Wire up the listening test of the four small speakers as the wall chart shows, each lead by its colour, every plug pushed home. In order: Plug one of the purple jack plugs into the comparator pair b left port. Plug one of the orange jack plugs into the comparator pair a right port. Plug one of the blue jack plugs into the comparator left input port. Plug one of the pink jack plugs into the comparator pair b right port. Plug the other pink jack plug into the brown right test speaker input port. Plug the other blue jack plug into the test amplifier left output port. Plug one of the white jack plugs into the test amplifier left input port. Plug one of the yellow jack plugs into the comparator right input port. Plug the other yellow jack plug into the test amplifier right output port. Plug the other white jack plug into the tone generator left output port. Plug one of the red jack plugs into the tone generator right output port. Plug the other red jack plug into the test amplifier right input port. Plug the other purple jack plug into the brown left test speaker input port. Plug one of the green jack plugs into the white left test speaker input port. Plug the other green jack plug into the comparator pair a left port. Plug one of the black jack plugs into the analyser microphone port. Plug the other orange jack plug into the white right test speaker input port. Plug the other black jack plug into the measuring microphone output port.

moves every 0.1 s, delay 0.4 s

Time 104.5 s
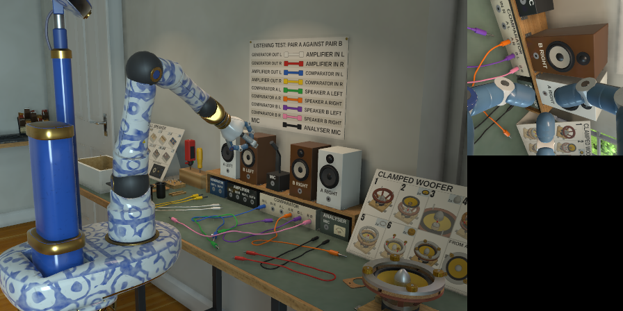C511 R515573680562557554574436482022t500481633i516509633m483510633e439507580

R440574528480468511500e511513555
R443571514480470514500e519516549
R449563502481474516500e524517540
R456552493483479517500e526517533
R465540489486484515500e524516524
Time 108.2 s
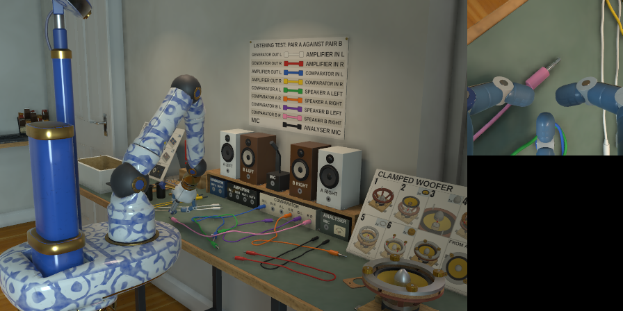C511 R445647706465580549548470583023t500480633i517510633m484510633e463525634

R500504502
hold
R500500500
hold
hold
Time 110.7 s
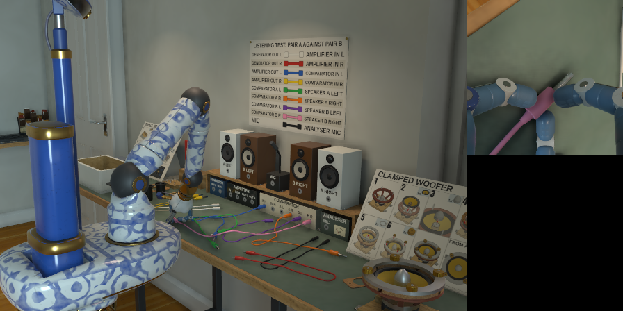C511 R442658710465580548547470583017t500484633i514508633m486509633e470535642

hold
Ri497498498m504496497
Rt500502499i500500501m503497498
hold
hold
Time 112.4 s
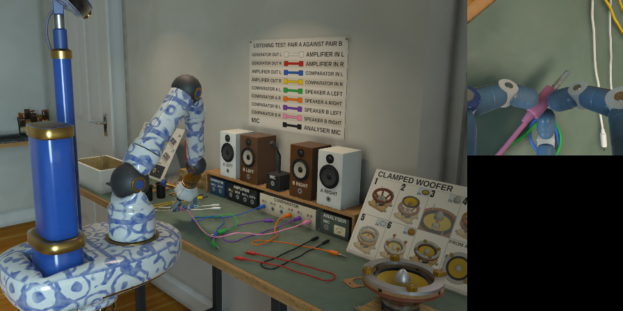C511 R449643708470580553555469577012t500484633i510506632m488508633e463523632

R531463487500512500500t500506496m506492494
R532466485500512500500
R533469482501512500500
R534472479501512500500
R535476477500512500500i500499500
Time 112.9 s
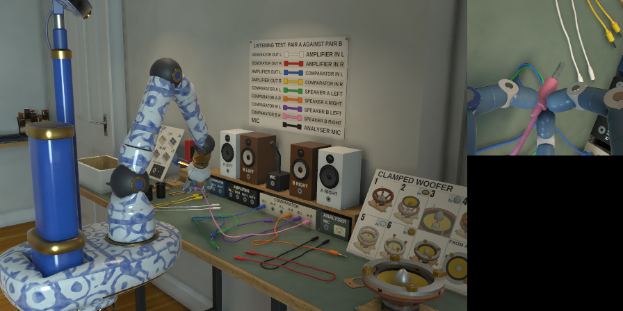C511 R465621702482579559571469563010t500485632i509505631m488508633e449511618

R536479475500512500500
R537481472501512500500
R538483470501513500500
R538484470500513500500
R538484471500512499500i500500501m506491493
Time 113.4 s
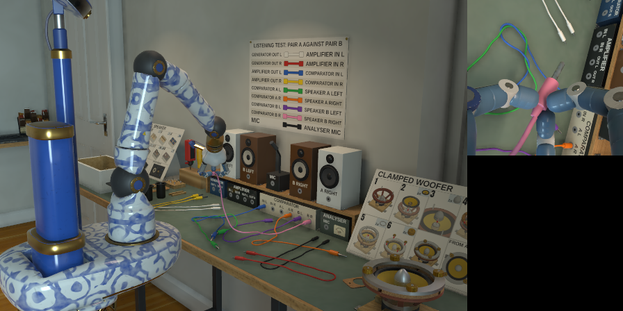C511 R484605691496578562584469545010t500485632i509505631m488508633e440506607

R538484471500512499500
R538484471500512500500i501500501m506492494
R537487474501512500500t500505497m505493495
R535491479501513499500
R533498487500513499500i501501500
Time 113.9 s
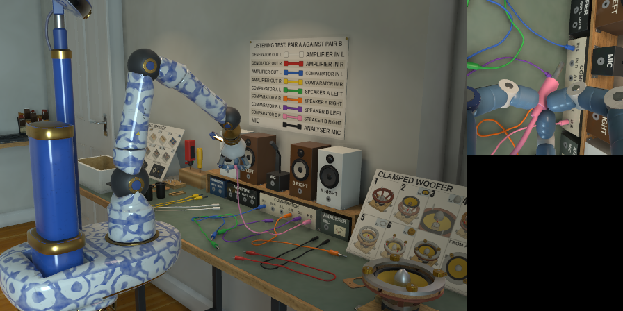C511 R505595675511577562592468524010t500485632i509505631m488508633e437505601

R530505495500512499500
R527514504500512499500i496498496m506494495
R524521512500513499500t500506497i496498497m506493495
R521529522501513499500t500506496m507493494
R519535527501513499500
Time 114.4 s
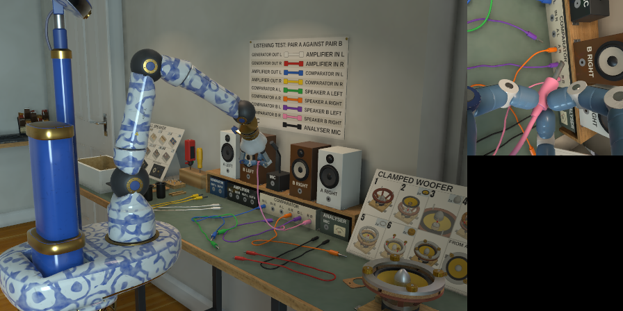C511 R525590663525577559595468502011t500485632i510505632m488508633e441506601

R518537530500513499500
R518536530500512499500
R518534530501511499500e524519531
R518531529501510499500e518521536
R516527526500509499500e512521535
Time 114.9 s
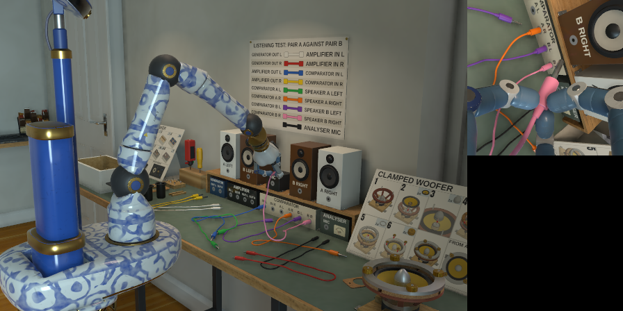C511 R539603670538576552592468479010t500486632i509505630m488507633e453510610

R515522522500507499500e508520532
R513514517500505499500e504517526
R510509513500503499500e503513518
R507505509e503509511
R505502505t500504497i500498500m507495494e502505506
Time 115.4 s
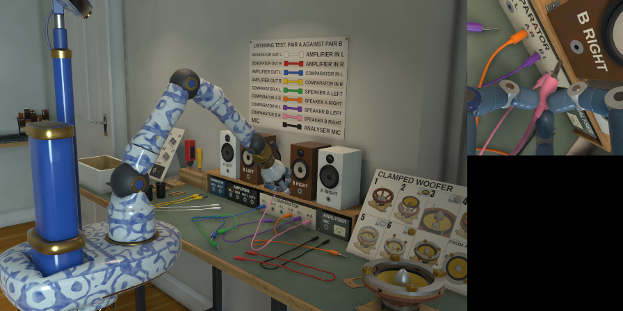C511 R550621685548576544586468461010t500486632i509505630m488507633e464521627

R502500503t500503498i501499501m506495495e501503502
Rt500504498e500501500
hold
hold
R500499501502501497500e506497491
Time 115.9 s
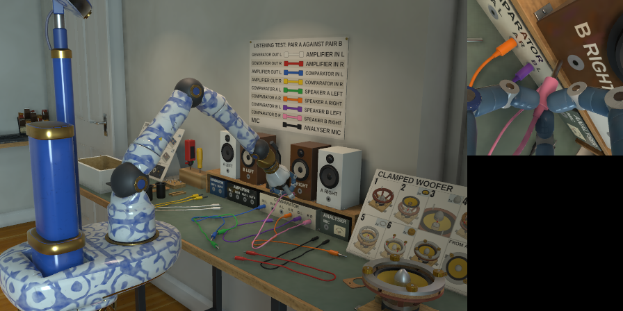C511 R555626691551575542584467457010t500486632i509505630m488507633e466528637

R498502499503503497500e507496489
R495506496503505497500
R496503499504506494500
R499496503505507490500t500504497i498499499m506495495
R501496500507509489500i497499498m507494494
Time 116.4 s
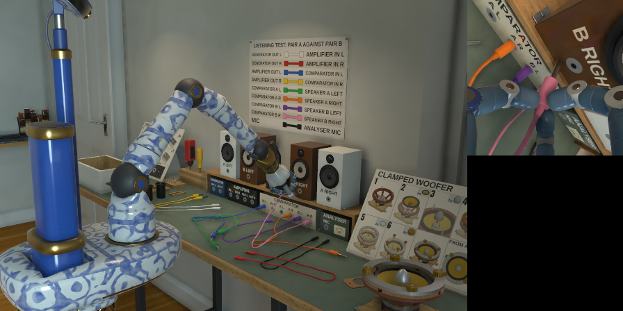C511 R555625692552574543583466456010t500486632i510505631m488507633e467527635

R500497500507509488500t500505497i496498498
R499498501506507489500i496498497
R500498500504505492500
R500498500502503496500
R500499500t500504497i498498498m505497496
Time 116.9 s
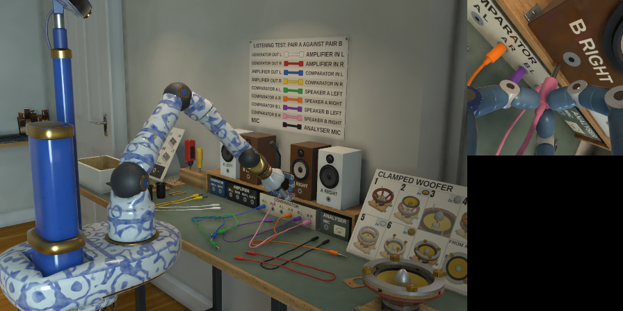C511 R554626691565563542573461444010t500486632i511505632m489507632e453533652

Rt500503498i498499499
hold
Rm504497497
hold
R499499501
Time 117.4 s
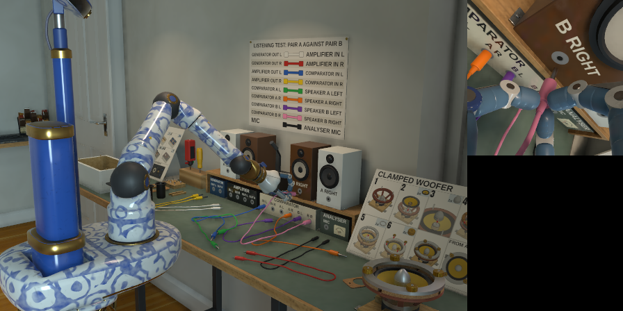C511 R554625691575553540564458436010t500486632i511505632m489506632e444540661

R499497502
R498495503i497498498
R498495503
R498495504
R498495504
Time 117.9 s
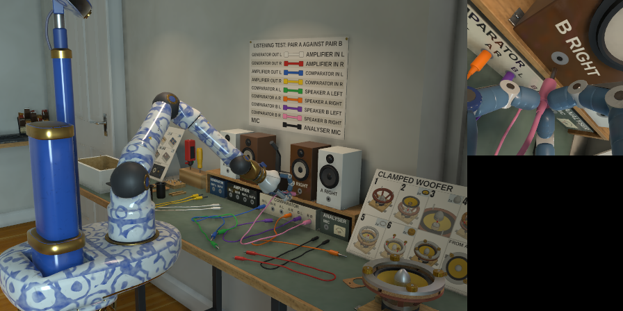C511 R554625692575553540564458436010t500486632i511505632m489506632e444540662

R498496503
R498497502
hold
hold
hold
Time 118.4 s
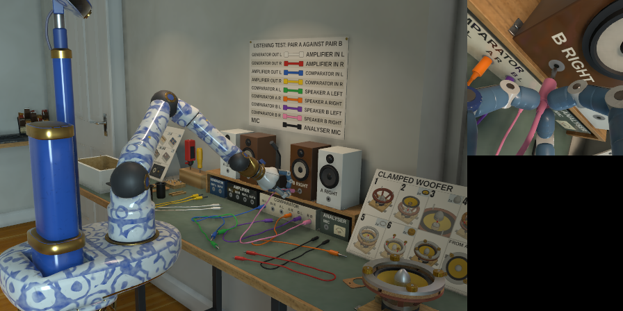C511 R553622694575553540564458436010t500486632i511505632m489506632e443539661

R501500499
Ri496498497m504498498
R502500500
R503501501
R503501501
R503501501
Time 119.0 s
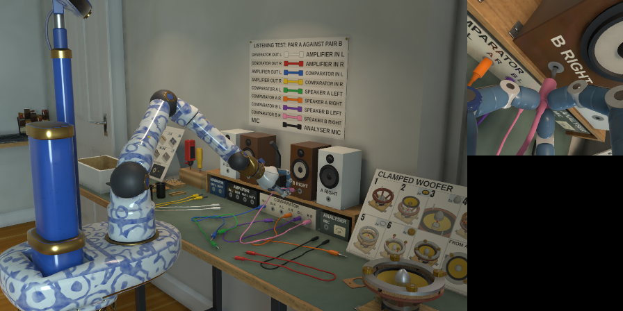C511 R553622694575553540564457436010t500486632i511505632m489506632e442538660

R502502500
R502503498
R502503498
R502503498
R501503498
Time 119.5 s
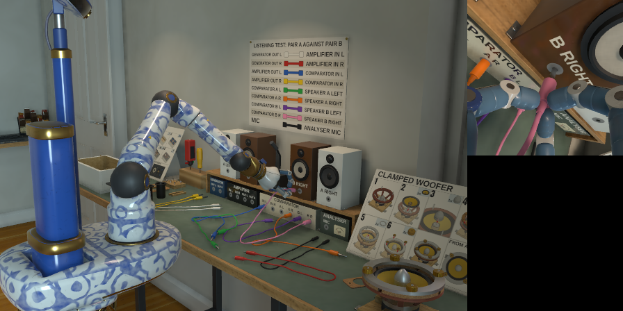C511 R554623694575553540564457436010t500486632i511505631m489506632e443539661

R501503499i497498498m505499497
R502503499
R503503499
R502502499t500504498i496499498m505496496
R502501500
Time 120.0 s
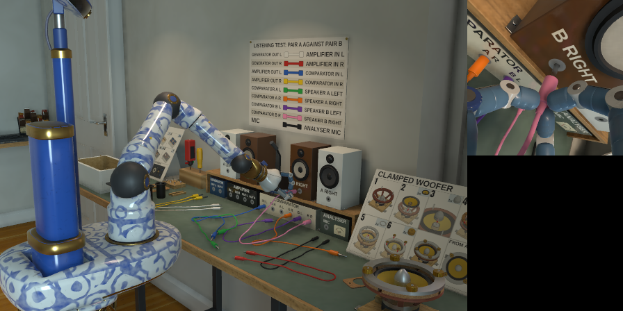C511 R555625693575553540564458436010t500486632i510505631m489507633e445540661

hold
hold
R500500500
hold
hold
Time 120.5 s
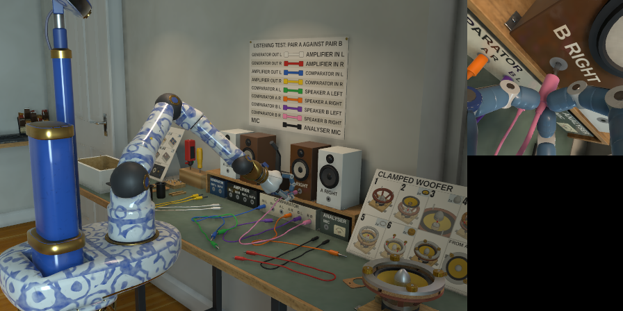C511 R556626693575553540564457436009t500486632i510505630m490507632e446541662

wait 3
R501499499500494500500t500505497i495498498m505495496
R501499500500488500500t500506497i494497497m507494495
R501499501500486500500t500507496i493497496m508494494
R501498503500488500500t500508495i492496495m510494493
R503499504501492500500t500509493i491496494m511494492
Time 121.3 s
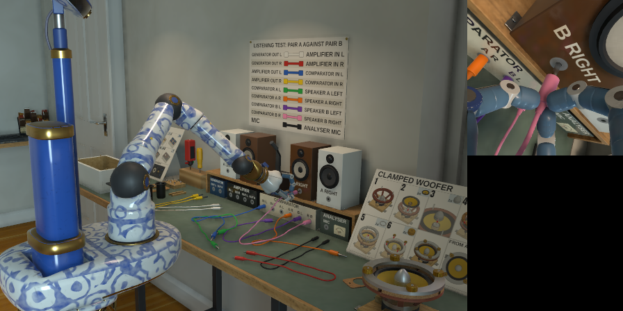C511 R556626693575553540564458436009t500486632i510505630m490507632e446541662

R505499504t500508494i493497496m509494494
R505500505t500507495i495498497m508495495
R504500504t500506497i496498498m508495495
Rm509495494
R503500503t500507496i495497497
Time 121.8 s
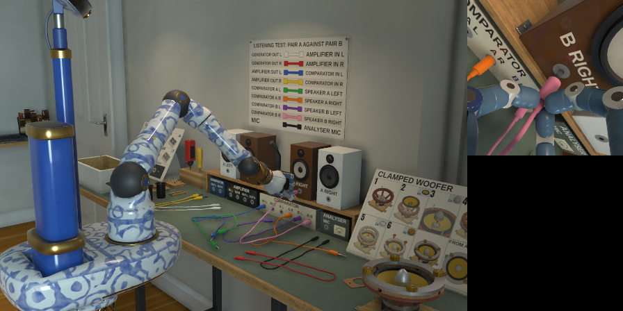C511 R556625694566552554575457449007t500486633i508504629m490506631e454538656

Ri494497497m510494493
R502500503
hold
R501500502t500508496
Rt500504497i498499499m506496495
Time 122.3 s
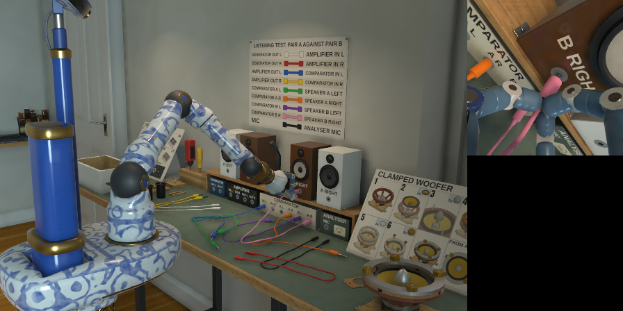C511 R557625694566552554575457450003t500488631i505503628m491505631e455538656

Rt500497500i506504502m498501499
Rt500493501i511507504m493504501
Rt500492501i513507504m492505501
Rt500494501i510506504m491505502
Ri504502502m496502501
hold
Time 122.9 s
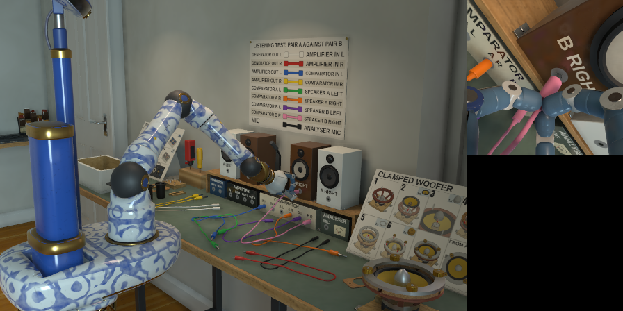C511 R557625695566552554575458450005t500487631i507504629m490505631e455538656

Rm501500500
R499500499499500501500t500501500
hold
R499500499499500501500
R498500499499500501500
hold
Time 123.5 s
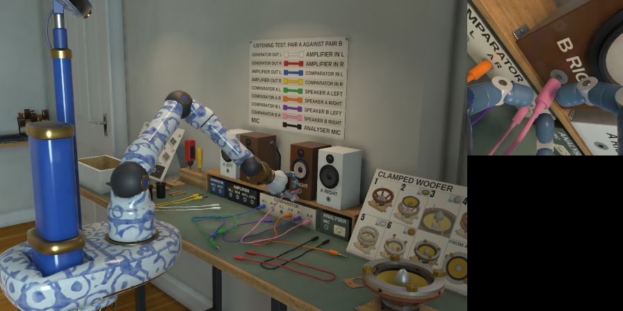C511 R557625695566552554575458450024t500480632i517510633m483510633e455539656

hold
hold
R502499500t500502500i497498499m502498500
R502499501t500504500i495497499m504497500
R502499501t500504500
R501499501t500504500i496498500m504498500
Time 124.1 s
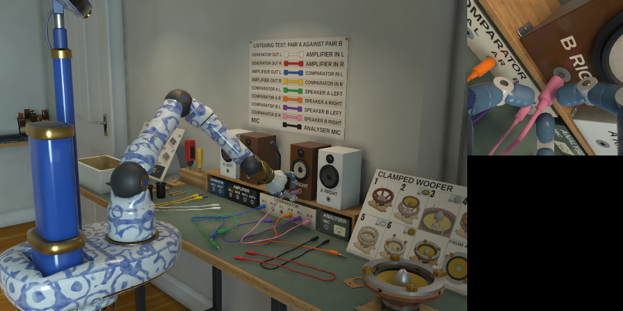C511 R556625695565554553576458451023t500481632i517510633m483510633e455537655

R502499502t500504500i496498500m504498500
R504499503t500504500i496498500m504498500e501502501
R505499504t500499500i496498500m501500500e502503501
R506499506i496497500e503503501
R508500507i498499500e505503501
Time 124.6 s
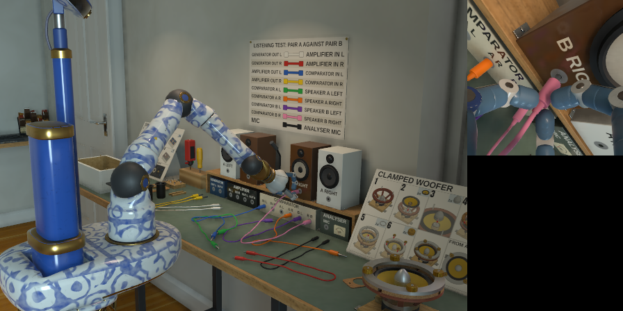C511 R557625695565554554576458451013t500485632i512507632m487507633e456537655

R507501506t500508496i493496494m510494493e505504501
R505500504t500514491i487492487m516489486e503503500
R504500503t500517489i484491484m520487482e502502500
Rt500518487i483490484m522486480e502501500
Rt500520485m524485477
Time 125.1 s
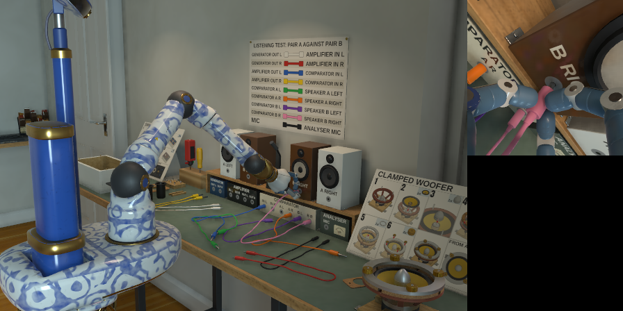C511 R560625697565554553576458451011t500484633i508504632m487508633e457539655

Ri486492490
Rt500520484i487492491
R502501502500500500500i487492492
hold
R501501501t500516488i490494495m519487483
Rt500506496i496498498m507495495
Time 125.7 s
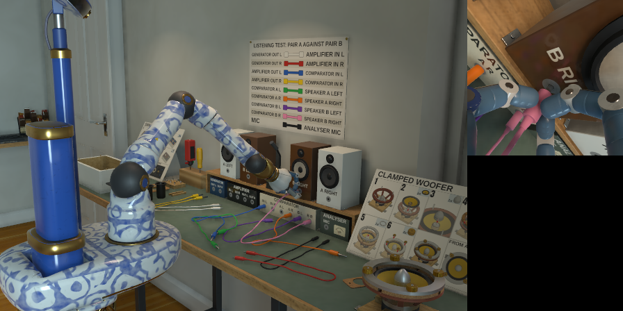C511 R561625698565555553576458451007t500485634i504502627m487508633e458539655

R500501501t500499500i500500499m499500500
Rt500498500i501501500m499501500
Rt500497500i502501500m498501500
Rt500497500i503501501m497501500
Rt500496500i507504502m495502500
Rt500498499i511506504
Rt500500499i509505504m499500499
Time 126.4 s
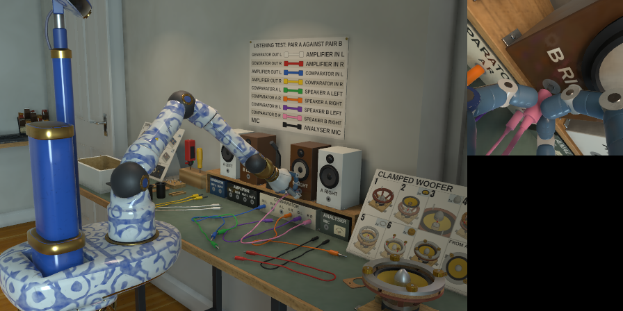C511 R561625698565555553576458451009t500483634i504503626m487509633e458539655

Ri506503504
Ri503502503
R500500499
R499499498
R497497497
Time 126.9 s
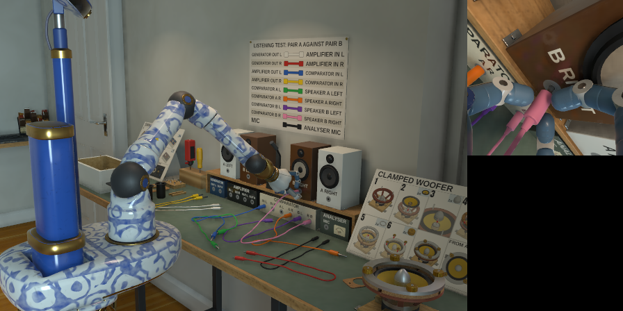C511 R561625698565555553576458451022t500480633i514508630m483510633e458539655

R495495496
R497496497
R499498499
hold
hold
R499501499t500501500m501500500
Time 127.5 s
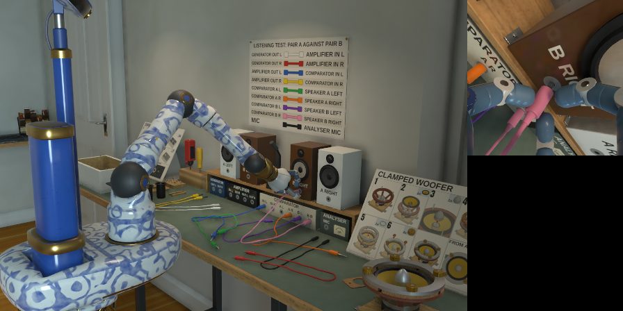C511 R559624697565555553576458451022t500481633i516509633m483510633e457538654

R498502498
R496503497
R496504497
R496503497e497502504
R497502498e497502503
R498501499e499501501
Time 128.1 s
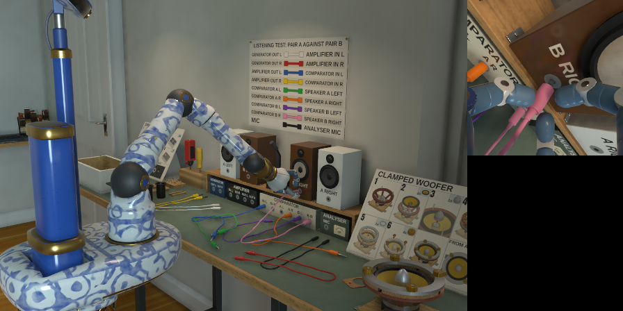C511 R559624696565555553576458451021t500481633i516509633m484510633e456537654

Re500501500
hold
Rt500503500i498499500m502498500
Rt500505500i496497500m504497500
hold
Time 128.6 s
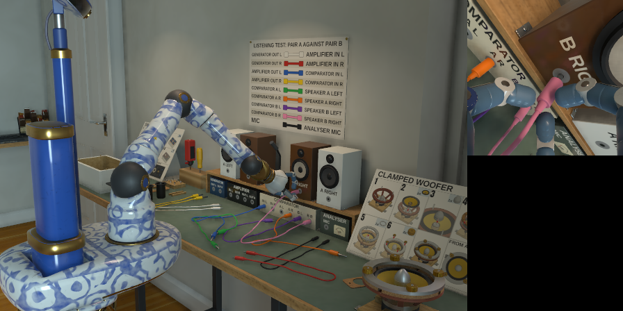C511 R557625695565555553576458451021t500482633i516509633m484510633e455538655

Rt500504500i496497500m504498500
Rt500504500i495498500m504498500
Rt500504500i495498500m504498500
Rt500499500i495498500m500499500
Rt500503497i495497496m505497496
Rm506497495
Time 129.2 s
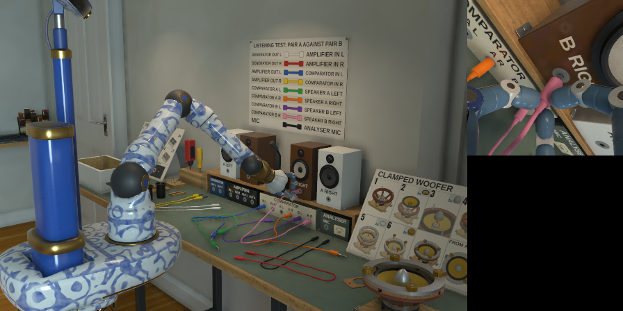C511 R557625695565555553576458451012t500487633i512507633m488507633e455538655

Rm506497496
R501500501m504498498
R503499503
R505499504
R507499506i498499499
R508500507
R509500509
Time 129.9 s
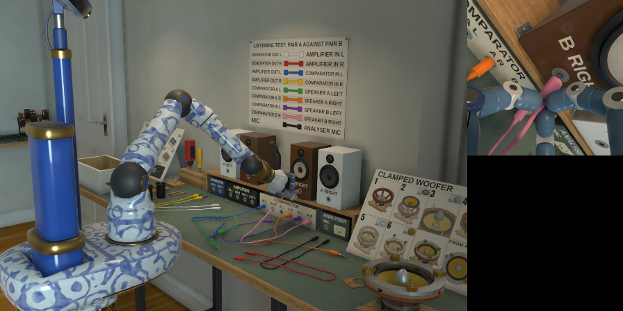C511 R557625695565555553576458451006t500488632i509505631m490506632e455538655

R508500508
R507500506
R507500506
hold
hold
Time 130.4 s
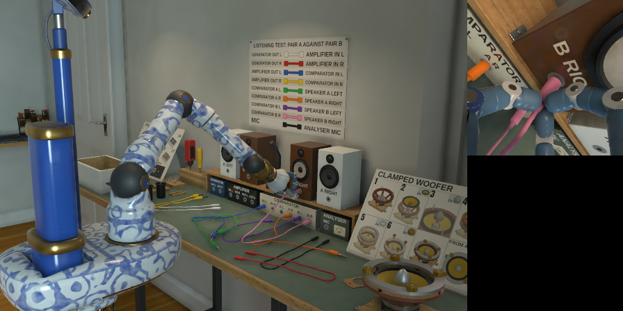C511 R559625696565555553576458451006t500488631i508504631m489505632e457538655

R504500504i498499499
R502500502t500503500m504499499
R501501502t500501500i499500500m501499500
Rt500499500i501500500m499500500
Rt500498500i501501500m499500500
Rt500497500i502501500m498501500
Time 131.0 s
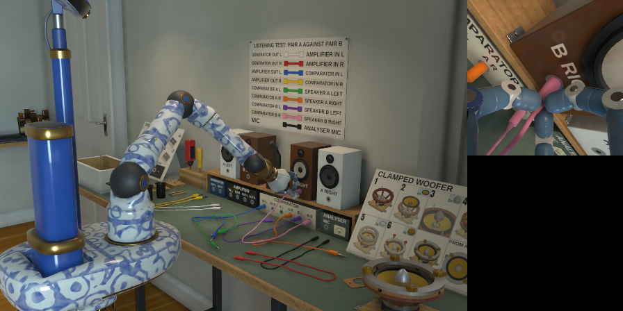C511 R559625697565555553576458451006t500487631i508504631m489505631e457538655

R501500501t500496500i503502500m497502500
Rt500496500i504502500m496503501
Rt500498500m496502501
R500500500t500499501i505503501m497502501
Rt500499501
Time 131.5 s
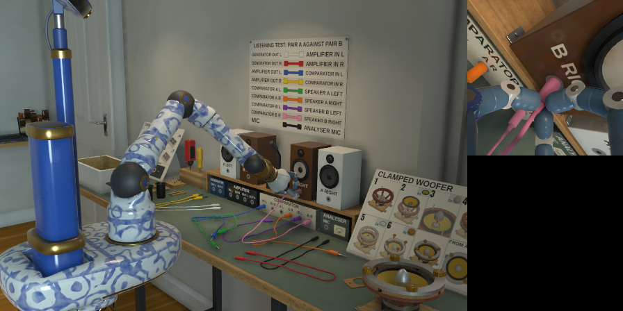C511 R560625697565555553576458451008t500486631i509505631m488505631e457538655

Ri504502502
R499500499t500499501m500501501
R498499498t500499501i502501501m500501501
R498497498
R498495498t500499500i501501500
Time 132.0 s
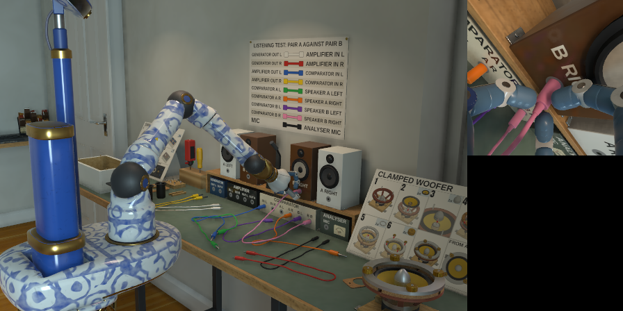C511 R560625697565555553576458451019t500482632i514508631m484508632e457539655

R496494496500502501500
R493493495500504501500e489493500
R491492494500506501500
R489493492500509501500
R487494490499512502500
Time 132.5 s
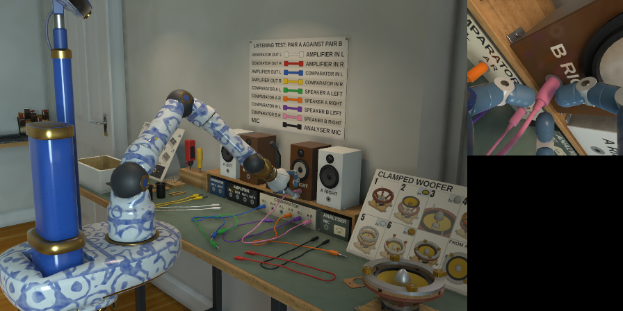C511 R559624696565555553576458451022t500481633i517509632m483509633e456537654

R486495490499515502500
R485497490499517502500
R485500490499518502500
R484501491499519503500
R483502493499519503500
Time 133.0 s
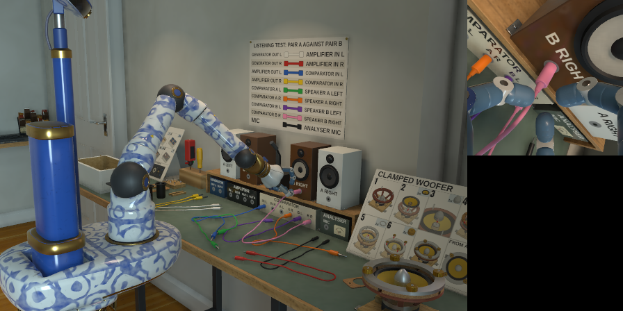C511 R554620692570556544570460441023t500480633i517510632m483509633e448533654

R483503495500519502500
R483504496500519502500
R482505497501519502500
R481506498501519502500
R480506500501519502500e483515509
